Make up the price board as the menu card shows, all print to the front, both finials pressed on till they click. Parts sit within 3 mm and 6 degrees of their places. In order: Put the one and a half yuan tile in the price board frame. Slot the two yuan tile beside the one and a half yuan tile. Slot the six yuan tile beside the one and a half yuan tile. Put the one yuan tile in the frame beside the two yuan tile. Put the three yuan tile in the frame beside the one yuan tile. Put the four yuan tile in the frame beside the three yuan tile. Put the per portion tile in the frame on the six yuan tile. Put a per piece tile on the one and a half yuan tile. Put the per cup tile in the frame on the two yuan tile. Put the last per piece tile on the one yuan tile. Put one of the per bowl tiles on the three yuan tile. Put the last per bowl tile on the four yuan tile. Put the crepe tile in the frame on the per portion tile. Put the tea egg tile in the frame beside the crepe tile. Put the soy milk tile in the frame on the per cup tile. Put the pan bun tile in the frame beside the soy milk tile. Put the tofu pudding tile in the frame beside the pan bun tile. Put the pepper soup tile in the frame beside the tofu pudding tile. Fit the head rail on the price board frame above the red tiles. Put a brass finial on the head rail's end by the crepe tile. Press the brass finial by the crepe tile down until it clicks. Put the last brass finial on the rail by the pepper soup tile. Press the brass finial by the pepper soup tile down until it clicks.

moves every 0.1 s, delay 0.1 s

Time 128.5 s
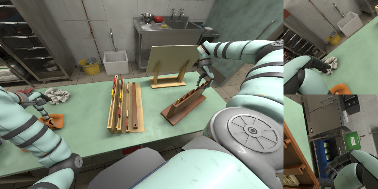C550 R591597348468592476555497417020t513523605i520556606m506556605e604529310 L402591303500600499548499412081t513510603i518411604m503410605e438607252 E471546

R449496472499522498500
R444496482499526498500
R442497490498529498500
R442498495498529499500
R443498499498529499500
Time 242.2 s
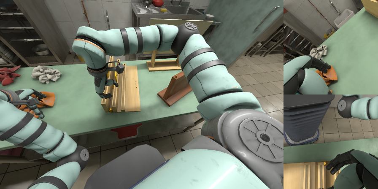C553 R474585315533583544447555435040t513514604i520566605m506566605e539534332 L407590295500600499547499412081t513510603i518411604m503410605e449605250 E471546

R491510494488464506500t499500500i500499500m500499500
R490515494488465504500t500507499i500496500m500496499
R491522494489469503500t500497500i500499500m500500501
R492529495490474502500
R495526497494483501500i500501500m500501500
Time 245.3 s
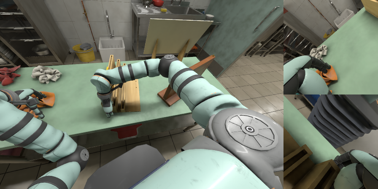C553 R466625310492596527512528405025t513520604i520557605m505558605e534560330 L407590295500600498547499412081t513510603i518411604m503410605e449605250 E471546

Rt500503500i500495500m500496500
Rt500503500i500495500m500496500
Rt500499500i500501500m500496500
R501499499m500495500
Rt500504499i499496499m500499499
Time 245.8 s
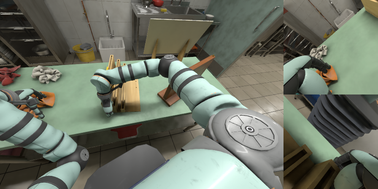C553 R466625310492596527512528405018t513522604i520553606m506552605e534560330 L407590295500600499547499412081t513510603i518411604m503410605e449605250 E471546

Rt501511498i499493499m500498499
Rt500508498i499495499m500500499
R500497499t500508498m500498499
R500495499t501509498i499494498m500497498
R500492499m499496498
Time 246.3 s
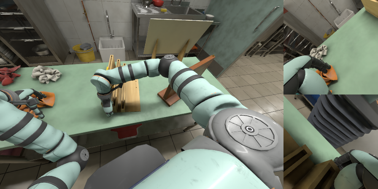C553 R466624310492596527512528405016t513524604i520552606m506553605e534559330 L407590295500600498547499412081t513510603i518411604m503410605e449605250 E471546

R501489499
R501484499
R501479499
R501475499
R500472499t501510498i499493498m500495499
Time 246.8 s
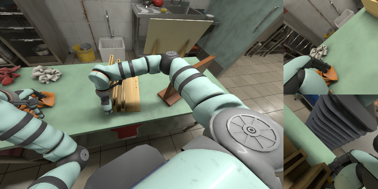C553 R466616310491596527512528405015t513524604i520552606m505553605e534554331 L407590295500600499547499412081t513510603i518411604m503410605e449605250 E471546

R500471499t501511497m500494498
R501471499t501512497i499492498
R500477499i499492497
R501482499500500500500
R508482501500501500500
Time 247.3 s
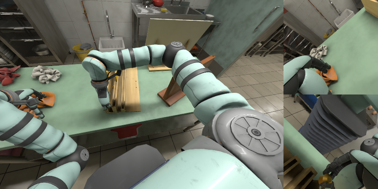C553 R466603310491596527512528405014t513525604i521551605m505552605e535547332 L407590295500600498547499412081t513510603i518411604m503410605e449605250 E471546

R517479504500502500500t500509497i498494498m500495498
R534475509500503500500t500507498i499495499m500496498
R551473514500505500500t500508498
R558473516500505500500t501510497i499494498m500495498
R559474516499505499500t501512497
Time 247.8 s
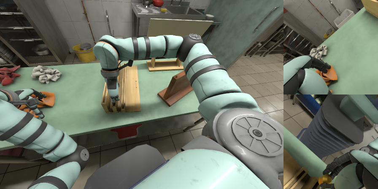C553 R480592314492596528507528404014t512524604i521550606m505552605e551540333 L407590295500600499547499412081t513510603i518411604m503410605e449605250 E471546

R558474516499506499500i498493498
R558474516500506499500
R559475516500505499500
R559476516499505499500i499493497m500494497
R559477516499506498500
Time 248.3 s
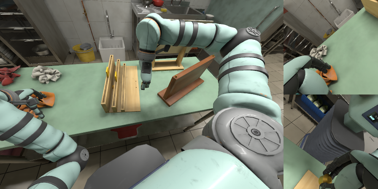C553 R516577325494596528496528404014t512525604i520551606m505552605e590529320 L407590295500600498547499412081t513510603i518411604m503410605e448605250 E471546

R559478516500506498500
R556482515500505499500
R550487513500505499500
R535495509
R520502505500502498500
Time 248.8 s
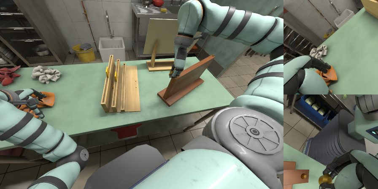C553 R543569333497596528487527405014t512525604i521550605m505552605e605524305 L407590296500600499547499412081t513510603i518411604m503410605e448605250 E471546

R509503502
hold
hold
hold
hold
hold
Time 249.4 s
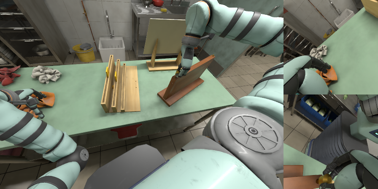C553 R549570335499596528486527405014t512525604i521550605m505552605e607523302 L407590296500600498547499412081t513510603i518411604m503410605e448605250 E471546

R499498499
Rt502512497i498493498
R499498498
hold
hold
R500498502491500500500
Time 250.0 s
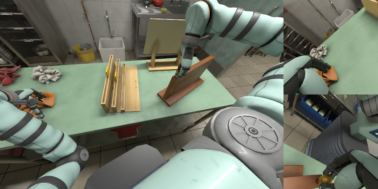C553 R549570335499596528486527405014t513525604i520550605m505552605e607523302 L407590295500600498547499412081t513510603i518411604m503410605e448605250 E471546

R501499505482500500500
R500502504487500500500
R499503500
R500503497
R500504497 L500498497500500500500
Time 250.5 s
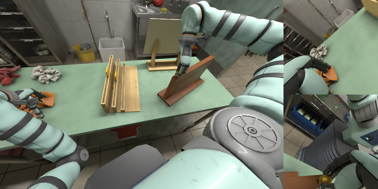C554 R549571336499599510486510402014t513525604i520550605m505552605e604525307 L407590295500600498547498412081t513510603i518411604m503410605e448605250 E471546

R500504498
R499504499
R499502499
hold
R500498498
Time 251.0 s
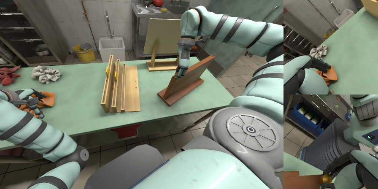C553 R549574336499599511486511402014t513525604i520550605m505552605e604526307 L407590295500600498547498412081t513510603i518411604m503410605e448605250 E471546

hold
Rt501509497i499495498m500496498
Rt500503499i500498499m500499499
R499497499t500499500i500501500m500501500
R499496498t500499500i500501500m500501500
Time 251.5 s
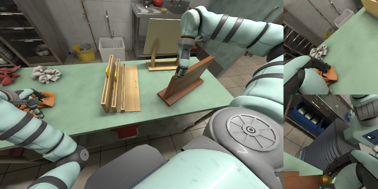C553 R549574336499599511486511402015t513524604i520550605m505552604e604526307 L407590295500600498547498412081t513510603i518411604m503410605e448605250 E471546

R500494498499500500500t500498500i500502500m500502500
R500489499498500500500t500498500i500502500m500502500
R499485499496500499500t500496500i500506500m500504500
R499486499494500499500t500498500i500506500
R499490499492500499500m500503500
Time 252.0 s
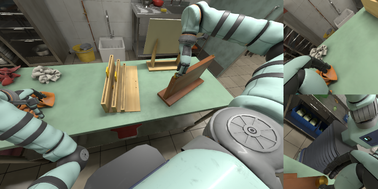C553 R549569336499600506486506401023t512520604i520556605m505556605e603526309 L407590295500600498547498412081t513510603i518411604m503410605e448605250 E471546

R499495499
R499498499498500500500
hold
hold
R500499497t500505500i500495500m500496500
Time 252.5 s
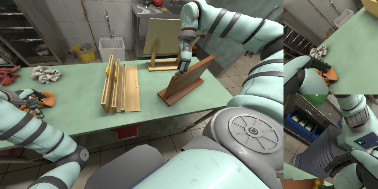C553 R549568336500600499486499401026t512520604i520559605m505558605e602526310 L407590295500600498547498412081t513510603i518411604m503410605e448605250 E471546

R500500498
R499500498i500494500
R499500498t500504500i500494500m500496500
R500500499i500494500
R500500499t500504500i500494499m501496500
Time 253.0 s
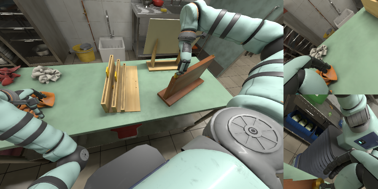C553 R549568335500600500486499401014t512525604i520551606m505553605e602526310 L407590295500600498547498412081t513510603i518411604m503410605e448605250 E471546

R500501498t500504500i500494499m501496500
R499501498t500504500i500495500m500496500
R499501498t500504500i499496500m500496500
R500502498t500504500i499497500m500496500
R500504499t500504500m500496500
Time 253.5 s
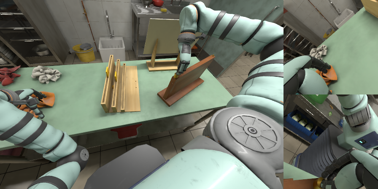C553 R549570335500600499486499401001t513531604i520543605m506547605e602526310 L407590295500600498547498412081t513510603i518411604m503410605e448605250 E471546

R500505499t500504500m500495500
R500507499t500505500m500501500
R500509500t501505498i500498499m499499499
R500511500500500499500t501508497i499497499m499498499
R500512499
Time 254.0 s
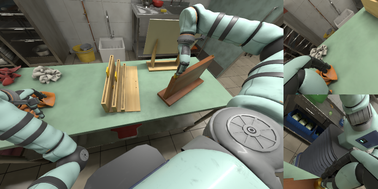C553 R549571336500600500486500401000t513533605i520542605m506546605e602527311 L407590296500600498547498412081t513510603i518411604m503410605e448606251 E471546

R500512499t501507498m500497499
R500511500
R500506500
R500500500
R500493499
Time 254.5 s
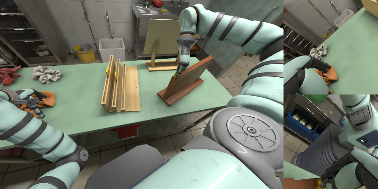C553 R549571336500600501485501401000t513532604i519540605m505546605e602527311 L407590296500600498547498412081t513510603i518411604m503410605e448606251 E471546

R500487498
R500488497t501505498i500497499m500498499
R499494497t501506498m500498500
R499497498t501507497i499496498m500497499
Rt501508497i498495498
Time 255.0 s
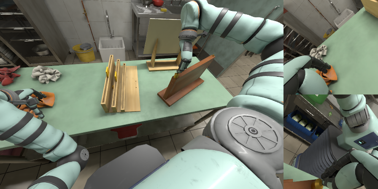C553 R549567335500600500486500401000t513536604i520541605m505544604e602526310 L407590295500600498547498412081t513510603i518411604m503410605e448605250 E471546

R500498499t501509496m500497498 L500498499
R500492498t502510496i498495498m500497498e500495500 L500491498e496494497
R500483497501500500500t501502499i500498499m499500500e500491500 L500482498e491486492
R500478497t501501500m500501500e500487501 L500477497e485482487
R500479497m500501501e498487502 L500479497e480483484
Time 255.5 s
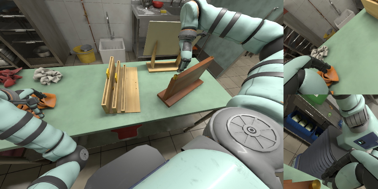C553 R548567337500600501486501401000t512536603i520541605m505543604e601527311 L406590297500600498547499412081t513510603i518411604m503410605e445604250 E471546

R499483499e497490503 L499484498e479487484
R498492501i499499500 Le484494489
R498499501m500499500 L499500500
hold
R500498499500500500500
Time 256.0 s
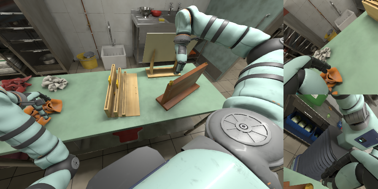C551 R546569341500600500486500401000t512535604i520542605m505544605e598531316 L404592300500600498548498412081t513510603i518411604m503410605e437608249 E471546

Ri500498499
hold
Rt503505499i500502500m500501500 L499498498
Rt524513495i506528503m501513505
Rt537524485i506554495m502546504
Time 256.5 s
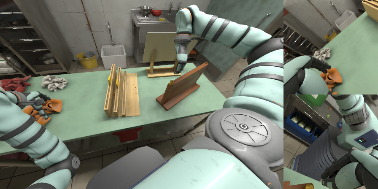C551 R546569341500600500486500401000t514537604i521544606m505545605e598531316 L404592300500600498548498412081t513510603i518411604m503410605e437608249 E471546

Rt535534473i504566479m499570490
Rt515537466i499550475m497565477
Rt499530471i497526481
Ri497509491
Rt494507494i498504496m499506494
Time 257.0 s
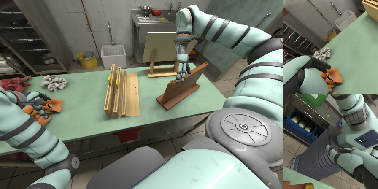C551 R546569341500600500486500401026t552583566i524618585m504624590e598531316 L404592300500600498548498412081t513510603i518411604m503410605e437608249 E471546

Rt499501500
Rt509489509m500502498
Rt510490507
Rt511490504
Rt509490504
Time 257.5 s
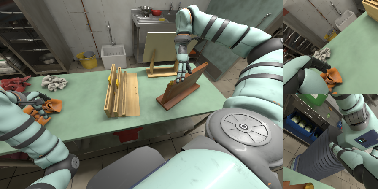C551 R546569341500600500486500401034t557578569i523621582m504628586e598531316 L404592300500600498548498412081t513510603i518411604m503410605e437608249 E471546

Rt509490503
Rt509490501
Rt508489503
Rt507487504
Rt507486505
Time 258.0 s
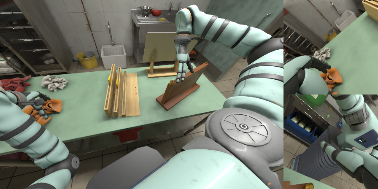C551 R546569341500600500486500401049t570563573i523621582m504629586e598531316 L404592300500600498548498412081t513510603i518411604m503410605e437608249 E471546

Rt506485503
Rt505485503
Rt504486502
Rt503490501
R495500499501503500500t503490500
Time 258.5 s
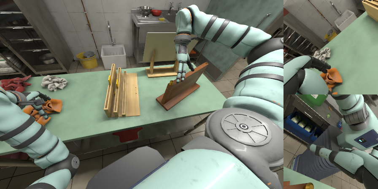C551 R546569341500600500486500401069t578543578i523621582m504629586e598531316 L404592300500600498548498412081t513510603i518411604m503410605e437608249 E471546

R490501501503506500500t504490499
R480504505508511501500t503491499
R468508509512518500500t503490499
R460511512514523499500t503490498
R455512513516526498500t502490498
